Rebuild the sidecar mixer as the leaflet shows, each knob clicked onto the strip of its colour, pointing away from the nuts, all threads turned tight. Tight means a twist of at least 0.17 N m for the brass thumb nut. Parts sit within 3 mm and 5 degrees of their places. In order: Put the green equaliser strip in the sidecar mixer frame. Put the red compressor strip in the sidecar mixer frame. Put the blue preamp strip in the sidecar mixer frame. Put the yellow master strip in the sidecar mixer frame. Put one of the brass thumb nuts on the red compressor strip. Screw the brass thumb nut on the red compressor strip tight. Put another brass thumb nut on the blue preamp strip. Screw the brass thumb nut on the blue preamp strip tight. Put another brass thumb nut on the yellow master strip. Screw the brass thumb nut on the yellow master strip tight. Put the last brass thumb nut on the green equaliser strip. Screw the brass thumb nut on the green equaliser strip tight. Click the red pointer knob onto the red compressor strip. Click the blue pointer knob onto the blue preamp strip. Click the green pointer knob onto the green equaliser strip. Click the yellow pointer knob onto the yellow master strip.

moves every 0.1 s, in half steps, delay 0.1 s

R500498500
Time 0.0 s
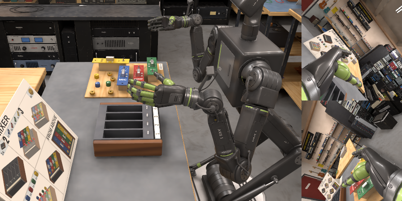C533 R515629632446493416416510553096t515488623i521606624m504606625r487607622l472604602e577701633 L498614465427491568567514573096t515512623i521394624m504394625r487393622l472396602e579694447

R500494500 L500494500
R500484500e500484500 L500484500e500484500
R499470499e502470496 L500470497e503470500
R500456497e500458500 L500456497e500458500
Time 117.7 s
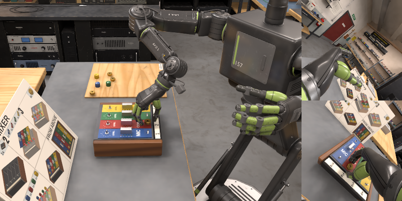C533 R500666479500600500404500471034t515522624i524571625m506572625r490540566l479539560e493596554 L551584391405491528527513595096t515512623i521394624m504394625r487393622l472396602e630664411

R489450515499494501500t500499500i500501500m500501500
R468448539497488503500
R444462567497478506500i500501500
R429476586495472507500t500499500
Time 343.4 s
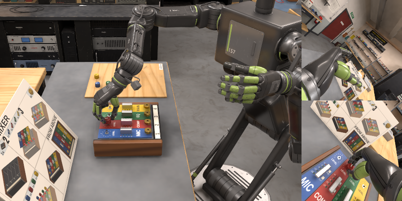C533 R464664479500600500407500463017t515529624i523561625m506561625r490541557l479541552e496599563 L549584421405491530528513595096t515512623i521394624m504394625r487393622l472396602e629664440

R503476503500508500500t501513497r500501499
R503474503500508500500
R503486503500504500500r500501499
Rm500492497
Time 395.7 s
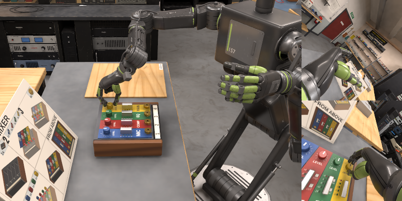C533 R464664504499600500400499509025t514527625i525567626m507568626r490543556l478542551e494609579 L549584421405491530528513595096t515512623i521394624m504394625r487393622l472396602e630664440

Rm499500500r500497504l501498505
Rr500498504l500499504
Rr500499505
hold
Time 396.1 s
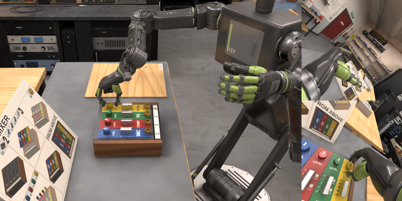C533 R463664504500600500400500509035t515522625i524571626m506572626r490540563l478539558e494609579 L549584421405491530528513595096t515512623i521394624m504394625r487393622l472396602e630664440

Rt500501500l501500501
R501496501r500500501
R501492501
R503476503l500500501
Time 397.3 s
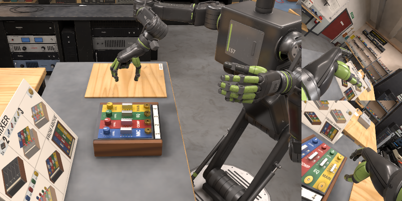C533 R482641517492600495401491487060t515510625i524584626m506585626r490540566l479539560e496600596 L549584421405491530528513595096t515512623i521394624m504394625r487393622l472396602e629664440

R559466541498480504500
R540478526500486503500
R518490511
hold
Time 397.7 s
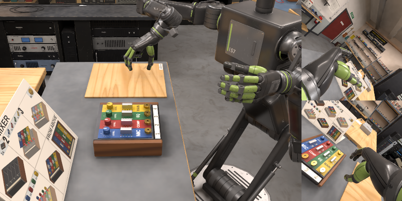C533 R492634524488599492404486475060t515510625i524584626m506585626r490540566l479539560e499598607 L549584422405491530528513595096t515512623i521394624m504394625r487393622l472396602e629664440

hold
hold
hold
hold
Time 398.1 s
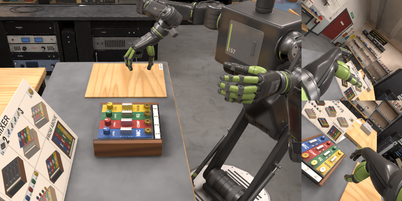C533 R492635524489599492404487475060t515510625i524584626m506585626r490540566l479539560e499598608 L549584421405491530528513595096t515512623i521394624m504394625r487393622l472396602e629664440

hold
hold
hold
hold
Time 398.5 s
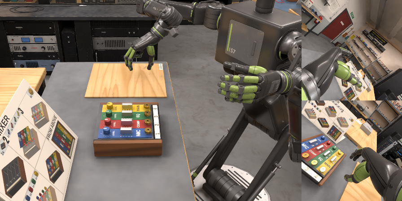C533 R492635524489599492404487475060t515510625i524584626m506585626r490540566l479539560e499598608 L549584421405491530528513595096t515512623i521394624m504394625r487393622l472396602e629664440

hold
hold
hold
hold
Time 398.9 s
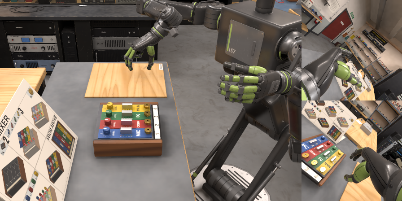C533 R492635524489599492404487475060t515510625i524584626m506585626r490540566l479539560e499598608 L549584421405491530528513595096t515512623i521394624m504394625r487393622l472396602e629664440

done
